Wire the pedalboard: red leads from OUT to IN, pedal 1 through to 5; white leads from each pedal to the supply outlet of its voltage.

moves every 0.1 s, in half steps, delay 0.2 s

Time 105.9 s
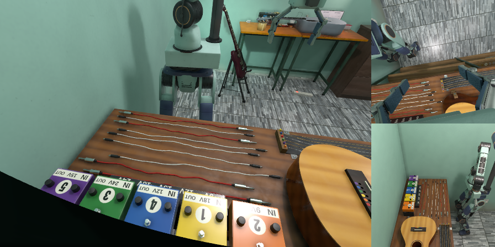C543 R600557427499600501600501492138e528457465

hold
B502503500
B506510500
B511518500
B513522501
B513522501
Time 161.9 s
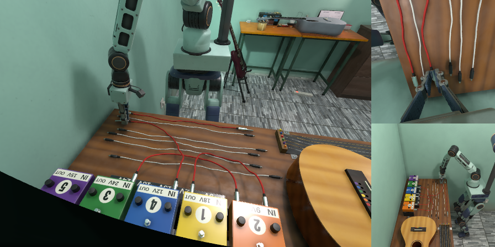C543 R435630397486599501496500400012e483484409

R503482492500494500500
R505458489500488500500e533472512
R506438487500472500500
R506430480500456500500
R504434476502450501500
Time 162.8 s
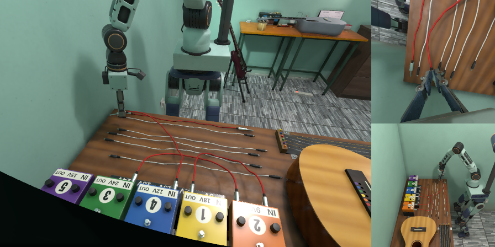C543 R437612390487599495536500407012e491472419

R519470419501446498500
R525482404500450500500
R529494390500454500500
R531500384500456500500
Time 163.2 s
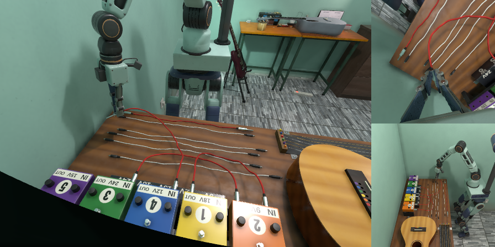C543 R440602376490599490572500430012e491469423

R530502381500456500500
R530504388497458501500
R527506393497460501500
R520522411498468499500
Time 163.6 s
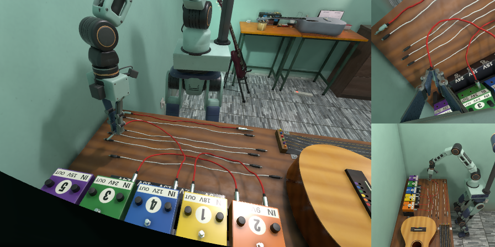C543 R446602351494599489591501459012e491476414

R511538433498480499500
R502536456
R498524475497498501500
R496510488
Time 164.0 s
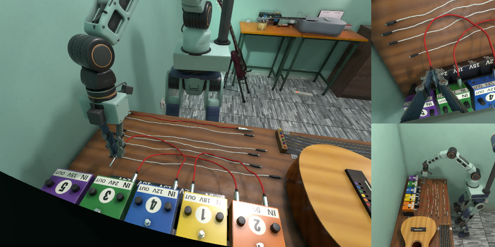C543 R451606332498599488598500482012e488487404

R497502493
hold
hold
hold
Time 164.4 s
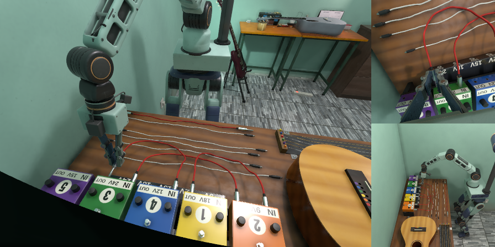C543 R450609328498599486599500483012e487491401

hold
hold
R498500492
R498500484
R499500480
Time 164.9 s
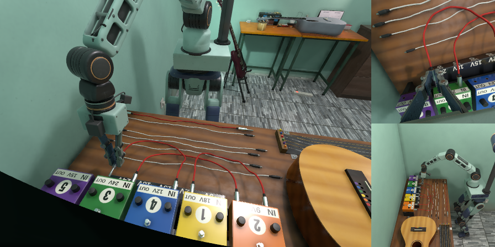C543 R450609328498599486598500483012e487491401

R497498479
R496500481
R495500478
R495500475
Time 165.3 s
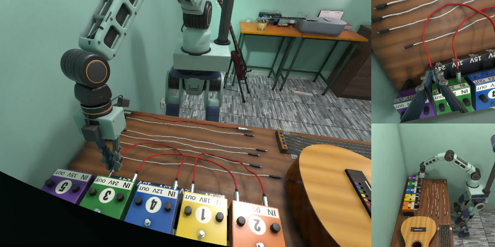C543 R450609324498599487598500483012e487494399

R495500475
R494500472
R495500471
R495500468
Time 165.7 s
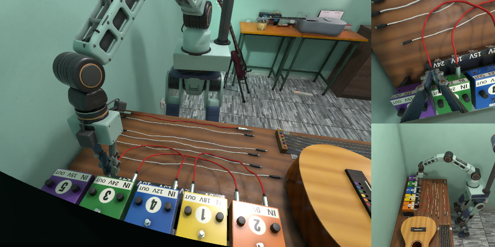C543 R449609320498599488599500483012e486498397

R495500471
R495500478
hold
hold
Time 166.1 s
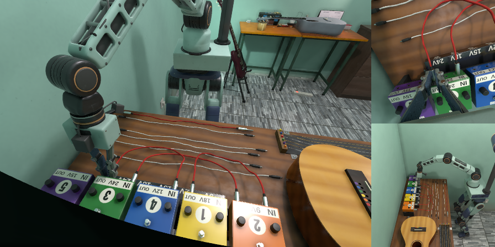C543 R449609317498599489598500483012e485502395

R498502492
R501502503
R501502506
R501500506498500499510
R502500504500500500508
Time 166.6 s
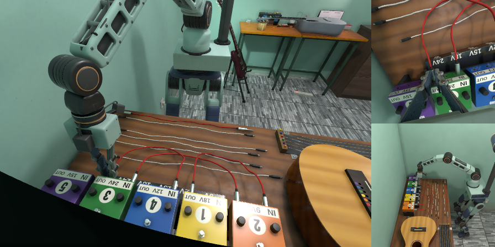C543 R449609317498599487598500483012e486500396

hold
R500500500
R497496501
R499476502
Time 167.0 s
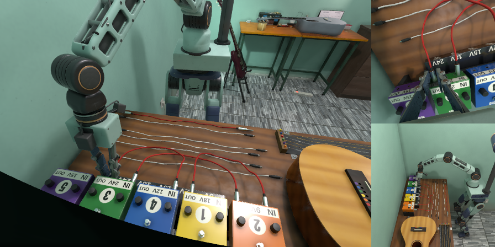C543 R449609318498599487598500483021e486499396

R506454509500498500500
R530444524500490500500
R555448541500480500500
R582470554500468500500
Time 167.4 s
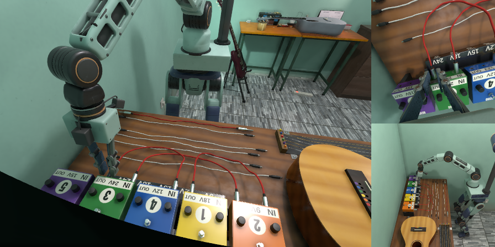C543 R449604318498599486599500483020e487496398

R598492562500460500500
R606502565503456499500
R608502566503456499503
R609504567503456499500
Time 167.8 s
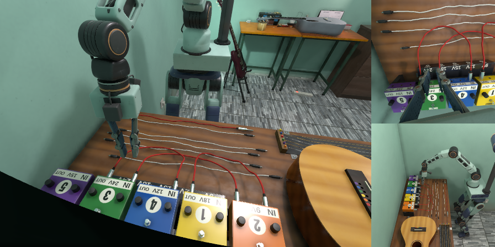C543 R465597330500599485600500505020e493480408

R606502565501456498500
R608502566501456498500
R608502566503456499500
R606502565503458499500
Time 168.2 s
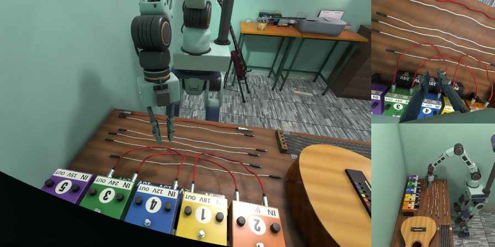C543 R489598344505599486592501538023e499470418

R608502566501458498500
R606502565501458498500
R609502564501456498500
R607502563503456499500
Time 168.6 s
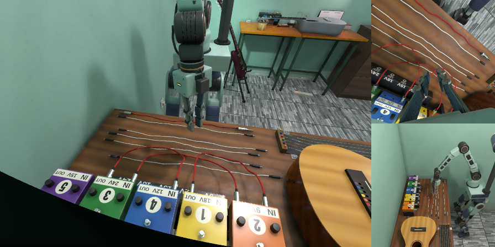C543 R513598359509599489575501566023e505464426

R606504565503458499500
R608504566501458498500
R606510565501458498503
R595530555501462498500e539508485
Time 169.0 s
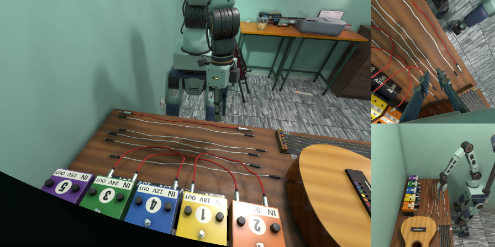C543 R536599374512599493549500587023e512461432

R585554546501468498500e544520462
R561572528500480500500e540534443
R538580515500490500500e537542436
R518564505501496498500e527536448
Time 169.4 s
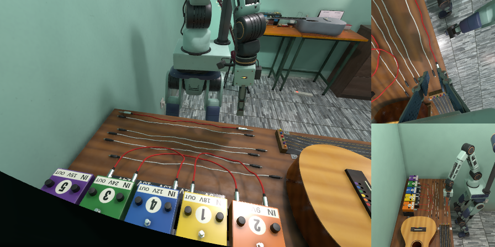C543 R557605386513599497522500597026e520463429

R507540500e515524469
R503520499e505514484
R503510499
hold
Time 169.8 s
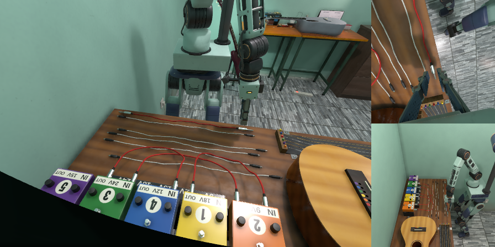C543 R562619388513599498517499598026e527470418

hold
hold
R498516499500500500497
R499532497500500500495
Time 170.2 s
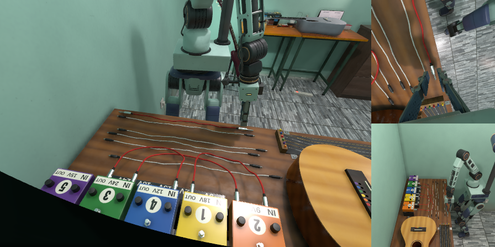C543 R562620388514599498517500598026e527471417

R502538497500502500500
R502534497
R501528498
R502522501
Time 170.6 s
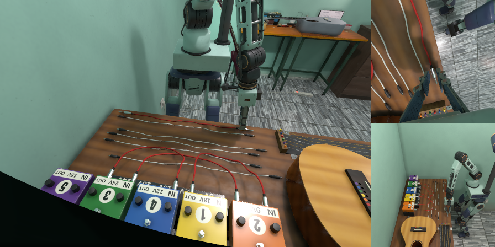C543 R563626388514599498518499598021e529475413

R503512499
R500506500500500500478
R500504500
hold
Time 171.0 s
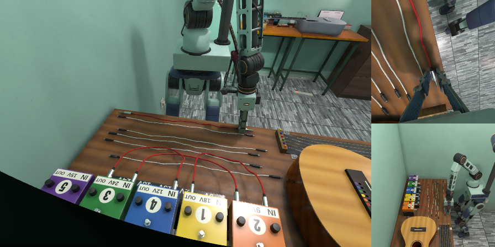C543 R563630388514599498518500598021e531478410

hold
hold
hold
R499498497
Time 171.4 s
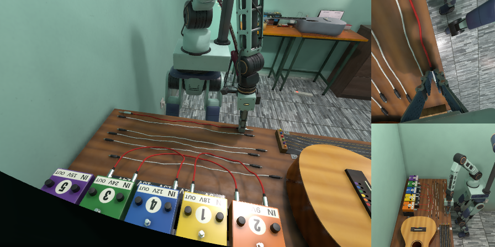C543 R563630388514599498518499598012e531478410

R495476497498506499500
R492450495500514500500
R489436488500530500500
R487436477500548500500
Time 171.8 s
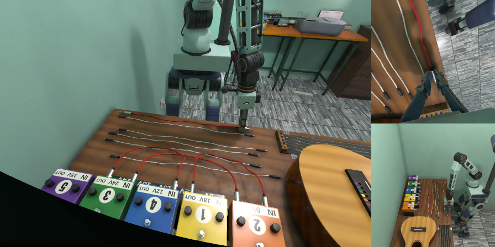C543 R562627387514599497522500598012e530477411

R485440471500556500500
R484442470500556500500
R474446466500558500500
R463452459500558500500
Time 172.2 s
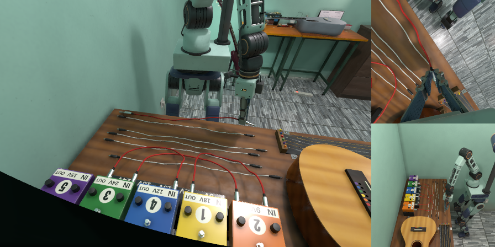C543 R559613382512599492555500584012e529468423

R441460447500556500500
R420470440500550500500
R404484435500542500500
R394496433500534500500
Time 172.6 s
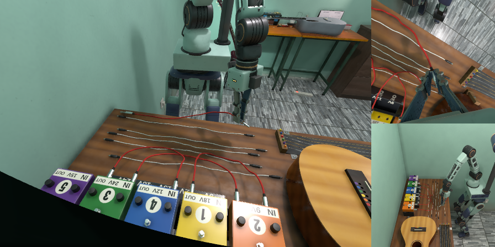C543 R549603372508599488585500553012e528463430

R391502433500532500500
R389502432499532502500
R394500433499530502500
R394500433499530502500
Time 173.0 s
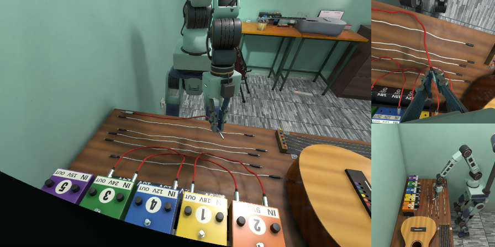C543 R526602357505599487596499528012e521465424

R391500433499532502500
R394500435499530502500
R394500433499530502500
R395504434499530502500e476544453
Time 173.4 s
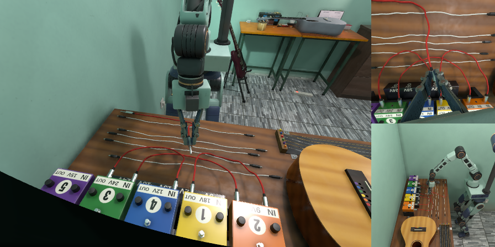C543 R503602342501599487600499505012e514471415

R417520441497524501500e480548451
R443534448497516501500
R469534460499508502500
R489526473
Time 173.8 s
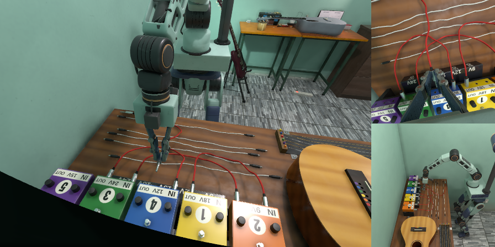C543 R482605328499599487599499485012e508481405

R498514484
R501504491
hold
R501500498
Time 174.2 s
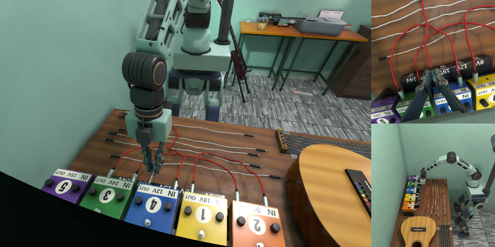C543 R479610323498599487598500483012e506488399

R500500500
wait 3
R500500493
R498498484
R496498481
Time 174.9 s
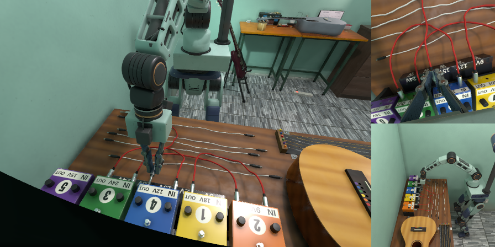C543 R479610323498599487599500483012e506489398

R496500481
R496500481
R495500475
R495502475
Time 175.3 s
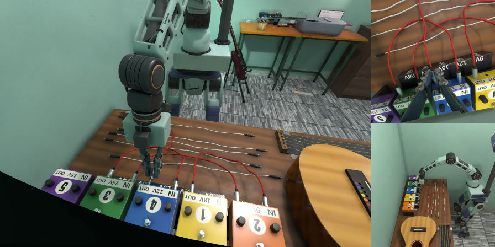C543 R479609319498599487599500483012e506491397

R496500473
R495500471
R493500467
R494502462494500501500
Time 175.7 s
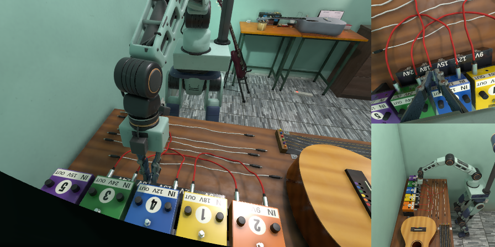C543 R478609315498599488598500483012e505495394

R494500462
hold
hold
R498500492
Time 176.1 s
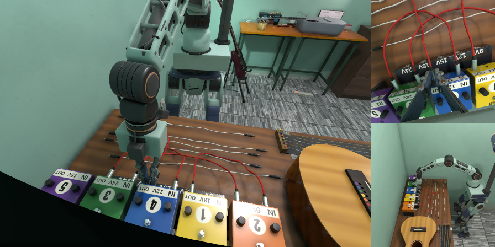C543 R478609312498599489598500483012e504498392

R501502503
R501502506
R501500506499500502510
R499500504500500500508
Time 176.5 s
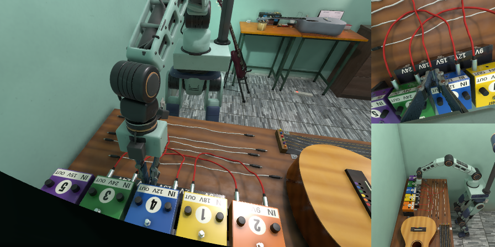C543 R478609312498599487598500483012e505496393

R501500503
hold
R502498501
R501476503
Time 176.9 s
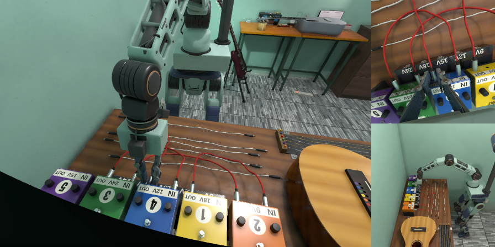C543 R478609313498599486598500483021e505495394

R498454511500502500500
R490444537500514500500
R480448563500526500500
R465468590500540500500
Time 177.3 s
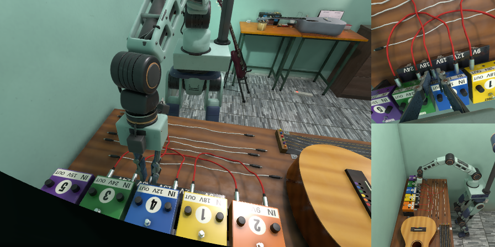C543 R478604314498599486598500482021e505492396

R458492608501550498503
R455504616501556498500
R451504619503556499500
R452502617502554501500
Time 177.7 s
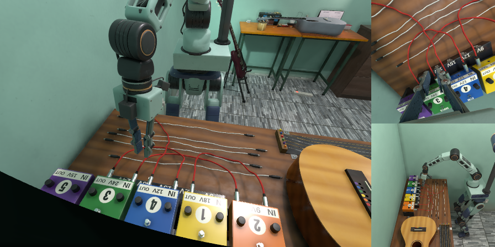C543 R471597332494599487589499455022e507479407

R455502616502556501500
R456502615501556498500
R452504617501556498500
R452504617503554499500
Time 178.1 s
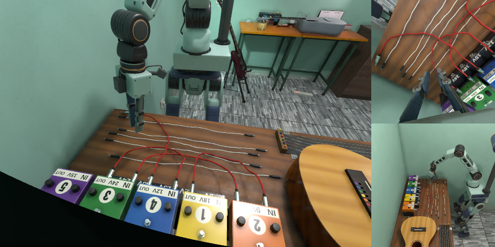C543 R461598358489599490563499422024e509470417

R453502620503556499500
R452504617502556501500e498490518
R451510614502554501500
R457532599503546499500
